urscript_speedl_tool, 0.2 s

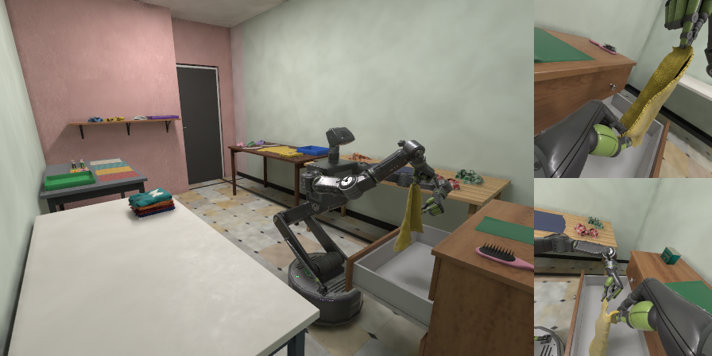R 697 366 1173, -5 93 36, 99 -1 16, 0, tips 14 43 125, 16 56 127, 7 45 62, -11 43 56, -22 42 51. L 796 549 1253, -82 57 0, -2 -2 100, 0, tips 15 -38 125, 16 -53 126, 6 -45 63, -10 -43 56, -22 -42 51. Base. Camera 1370, -1 27 96, 100 2 0

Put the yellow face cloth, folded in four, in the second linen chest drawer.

speedl(in_tool([-0.027, -0.057, 0.039, -0.17, 0.01, 0.53]), a=5) # right
rq_move(255) # right
set_thumb([0.000, 0.000, 0.000]) # right
set_index([0.000, 0.000, 0.000]) # right
set_middle([0.000, 0.000, 0.000]) # right
set_ring([0.000, 0.000, 0.000]) # right
set_little([0.000, 0.000, 0.000]) # right
speedl(in_tool([0.003, 0.029, -0.036, 0.29, -0.28, -0.15]), a=5) # left
rq_move(255) # left
set_thumb([0.000, 0.000, 0.000]) # left
set_index([0.000, 0.000, 0.000]) # left
set_middle([0.000, 0.000, 0.000]) # left
set_ring([0.000, 0.000, 0.000]) # left
set_little([0.000, 0.000, 0.000]) # left
set_base([0.000, 0.000, 0.00])
